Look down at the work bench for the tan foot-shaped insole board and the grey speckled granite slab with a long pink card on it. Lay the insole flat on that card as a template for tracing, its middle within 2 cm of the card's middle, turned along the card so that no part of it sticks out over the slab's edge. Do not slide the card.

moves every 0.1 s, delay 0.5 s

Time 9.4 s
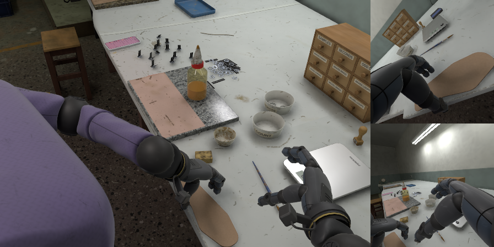C540 R543619354451558565557465574083t517489604i526592607m507592607e508651272 L510661374500600500419500442071t517503606i526416607m507416607e433630411

L499503500
L498504500
L499504500
L499498500
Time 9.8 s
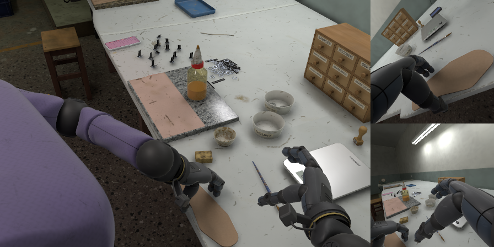C540 R543619354451558565557465574083t517489604i526592607m507592607e508651272 L510663374500600500419500442071t517503606i526416607m507416607e433631411

hold
hold
hold
hold
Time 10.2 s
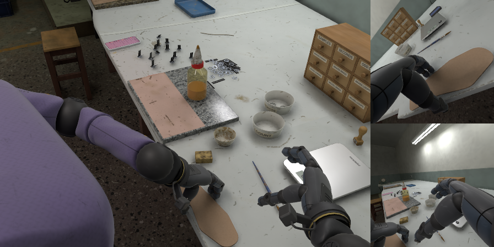C540 R543619354451558565557465574083t517489604i526592607m507592607e508651272 L510664374501600500419501442071t517503606i526417607m507417607e433631411

hold
L499498500t500490500i500509500m500509500
L499497500t500488500i500511500m500511500
Lt500488500i500511500m500511500
Lt500489500i500512500m500512500
Lt500499500i500500499m500500499
Lt500493500i500504499m500502499
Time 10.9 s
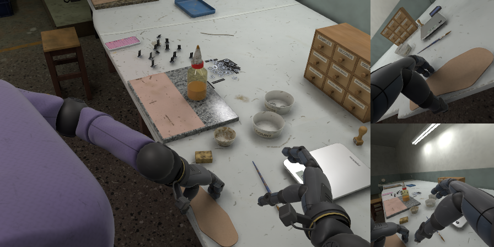C540 R543619354451558565557465574083t517489604i526592607m507592607e508651272 L510664374500600500419500442071t517503606i526417607m507417607e433631411

Lt500491499i500505499m500502499
Lt500490500
Lt501490499i500507499m500504500
Lt501491499i500507499m500503500
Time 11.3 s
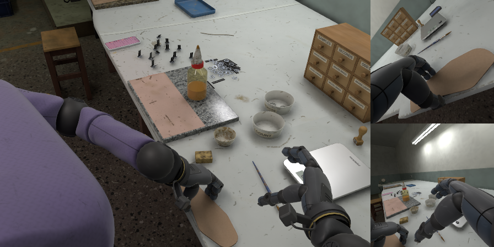C540 R543619354451558565557465574083t517489604i526592607m507592607e508651272 L510664374500600500419500442049t517493606i526428607m507428607e433631411

Lt501490499i500508499m500504500
Lt501489499
Lt501488499i500509499
Lt501486498m500505499
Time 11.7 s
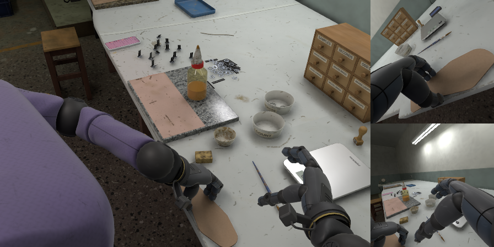C540 R543619354451558565557465574083t517489604i526592607m507592607e508651272 L510663374500600500419500442042t516488606i526431606m507431606e433631411

Lt501485498i500510498
hold
Lt501483497i500512498m500506499
hold
L498499500
L498498500
L499495501
L499487502
L499479503
L500473510
L501470519
L499471532500501500500
L496474542500502500500e488484528
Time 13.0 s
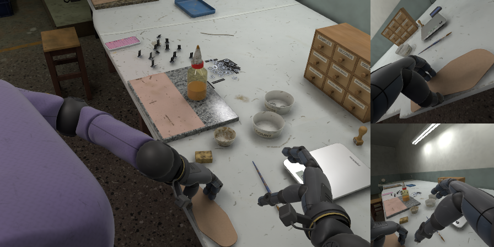C540 R543619354451558565557465574083t517489604i526592607m507592607e508651272 L509660375500600500419500442042t516488606i526430607m507430607e433630411

L493479549500502500500e481486531
L491485551e477490528
L489490551500501500500e474493526
L486493552500502500500e472494525
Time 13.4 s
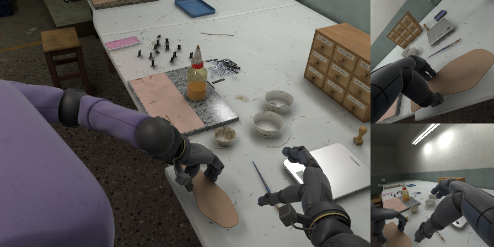C540 R543619354451558565557465574083t517489604i526592607m507592607e508651272 L510650383500600500418500442042t516488606i526430607m507430607e433625416

L484496552e470495523
L483497551500501500500e470495520
L482499550500502500500e470495517
L481501550e470496515
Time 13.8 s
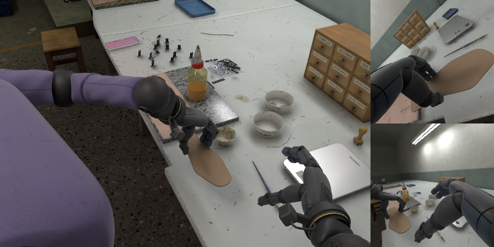C540 R543619354451558565557465574083t517489604i526592607m507592607e508651271 L506643408500600500417500444042t516488606i526430607m507430607e423620429

L480503549500501500500e471496513
L480504549500501500500
L479506549501502500500
L479508548
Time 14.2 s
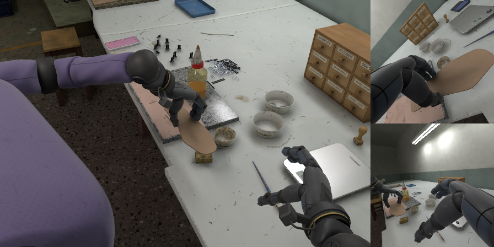C540 R543619354451558565557465574083t517489604i526592607m507592607e508651271 L500643428500600500416499446042t516488606i526430607m507430607e410617439

L480511544500501500500
L482512539500501499500
L486514532
L490514524500501500500
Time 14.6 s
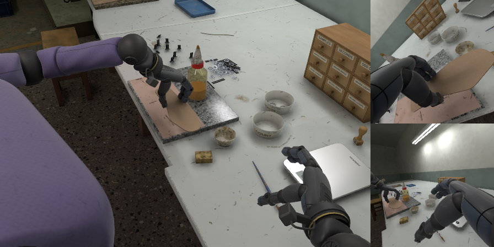C540 R543619354451558565557465574083t517489604i526592607m507592607e508651271 L492645450499600500414500448042t516488606i526430607m507430607e397616444

L494512516
L497510509
L499505503
hold
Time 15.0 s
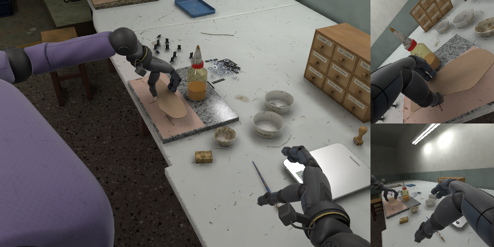C540 R543619354451558565557465574083t517489604i526592607m507592607e508651272 L484651467500600500414500450042t516488606i526430607m507430607e389616445

hold
hold
hold
L500498498
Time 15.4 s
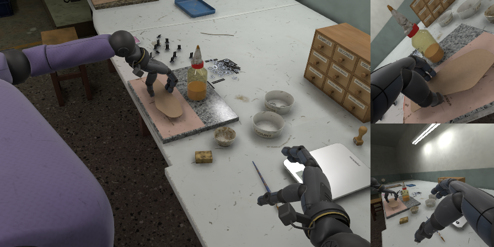C540 R543619354451558565557465574083t517489604i526592607m507592607e508651272 L483656472500600500413500450042t516488606i526430607m507430607e389617445

hold
L500498498
L500498499
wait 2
L499499500
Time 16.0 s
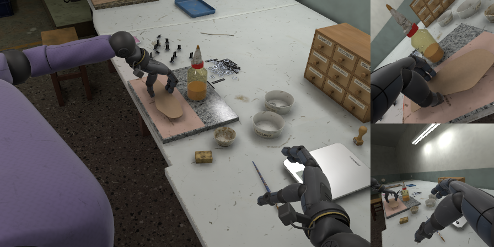C540 R543619354451558565557465574083t517489604i526592607m507592607e508651272 L483656472500600500413500450042t516488606i526430607m507430607e389617445

L500500502
L500501504
L500502504
L499503501
L499503499
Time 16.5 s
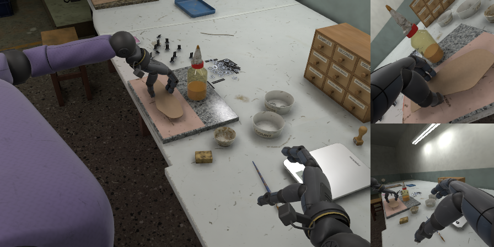C540 R543619354451558565557465574083t517489604i526592607m507592607e508651271 L483656472500600500413500450042t516488606i526430607m507430607e389617445

L499503499
L500503500
L500504500
L499503499
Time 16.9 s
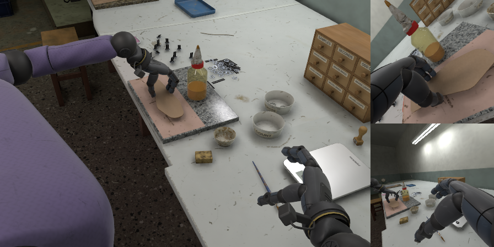C540 R543619354451558565557465574083t517489604i526592607m507592607e508651272 L483658474500600500413500450042t516488606i526430607m507430607e390617444

L499503499
L499498499
hold
hold
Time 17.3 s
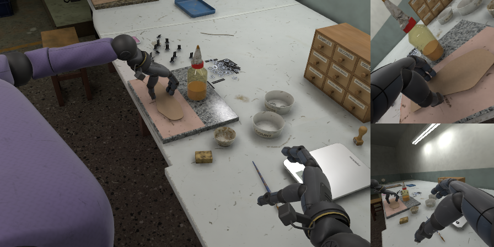C540 R543619354451558565557465574083t517489604i526592607m507592607e508651272 L483660474500600500413500450042t516488606i526430607m507430607e390618444

hold
hold
hold
hold
L499497499t502482497i500512497
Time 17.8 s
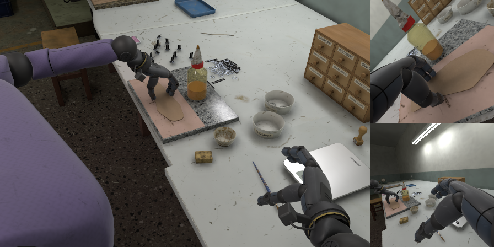C540 R543619354451558565557465574083t517489604i526592607m507592607e508651272 L483660474500600500413500450042t516488606i526430607m507430607e390618444

Lt501487498i500510498m500505499
Lt501496500i500503500m500501500
Lt500502500i500499500m500499500
Lt500503500
Li500498500
L500498499i500499500m500499500
L500497499
L499496499
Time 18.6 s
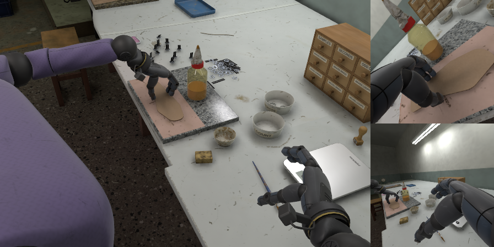C540 R543619354451558565557465574083t517489604i526592607m507592607e508651272 L483659474500600500413500450042t516488606i526430607m507430607e390618444

L499494499
L499491500
L499489500
L499489499
L499493499
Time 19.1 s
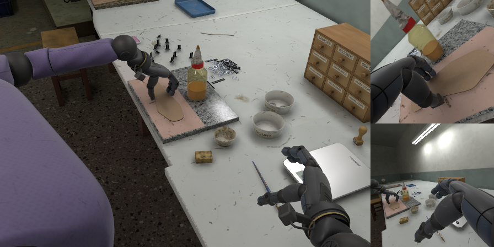C540 R543619354451558565557465574083t517489604i526592607m507592607e508651272 L483659474500600500413500450046t516491606i526429607m507429607e390618444

hold
hold
hold
hold
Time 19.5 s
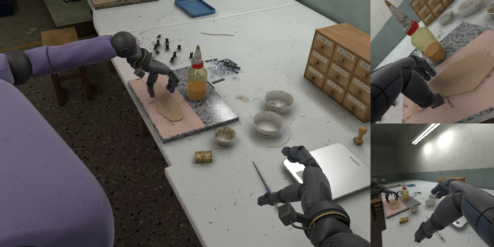C540 R543619354451558565557465574083t517489604i526592607m507592607e508651272 L483656474500600500413500450046t516491606i526429607m507429607e390617445

L499492499501500499500t501512500i500488500m500488500
L498484498501500498500t501520498i500479500m500481500
L496478497503500495500m500482500
L494475496505500491500t500511498m500489499
L489473494507500488500
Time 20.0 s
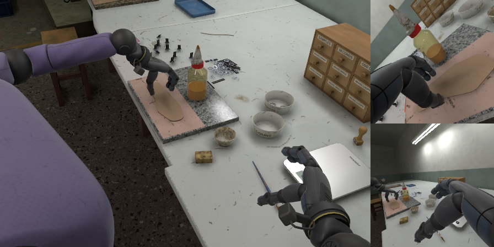C540 R543619354451558565557465574083t517489604i526592607m507592607e508651272 L483655474500600500413500450046t516491606i526429607m507429607e390617445

L486470491508500487500m500498500
L485474490507500488500
L486480491505500490500
L488486493504500493500
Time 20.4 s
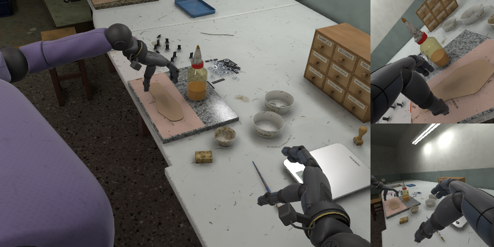C540 R543619354451558565557465574083t517489604i526592607m507592607e508651272 L482647473508600504414509450083t517509604i526410607m507410607e385615446

L491490495503500495500
L495494497
hold
hold
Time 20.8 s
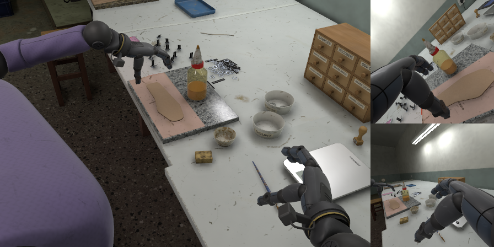C540 R543619354451558565557465574083t517489604i526592607m507592607e508651271 L477636470525596514417529452083t517511604i526408607m507408607e372615446

hold
hold
hold
hold
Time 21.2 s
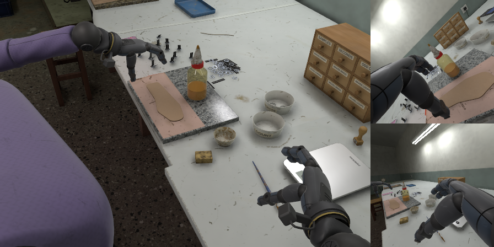C540 R543619354451558565557465574083t517489604i526592607m507592607e508651272 L474634469529594517419534453083t517511604i526408607m507408607e368614445

hold
hold
hold
hold
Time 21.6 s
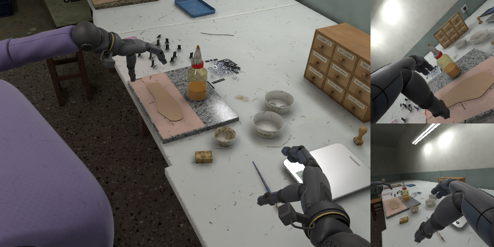C540 R543619354451558565557465574083t517489604i526592607m507592607e508651272 L474634469529594517419534453083t517511604i526408607m507408607e368614445

hold
hold
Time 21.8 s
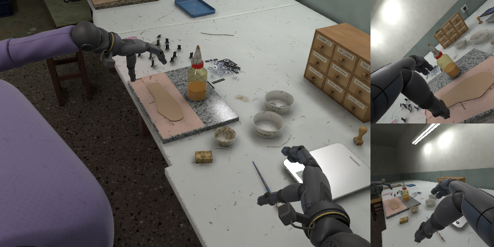C540 R543619354451558565557465574083t517489604i526592607m507592607e508651272 L474634469529594517419534453083t517511604i526408607m507408607e368614445

hold
hold
hold
hold
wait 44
done
